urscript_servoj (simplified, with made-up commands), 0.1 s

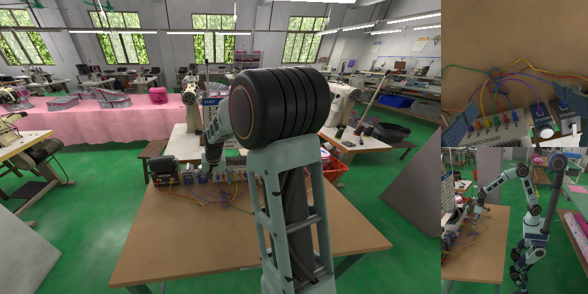R joints -17 20 -4 109 0 41 13, 517 108 194, 17 1 -98, -1 100 1, 138. Torso joints 364. Base. Head -6 32. Camera 9 126 722, 84 -9 -53, -10 -99 0
servoj([-0.2968, 0.3574, -0.0731, 1.8978, -0.0053, 0.7140, 0.2224])
rq_move(0)
set_torso([0.364])
set_base([0.000, 0.000, 0.0000])
set_head([-0.1016, 0.5633])

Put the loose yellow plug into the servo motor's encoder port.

halt
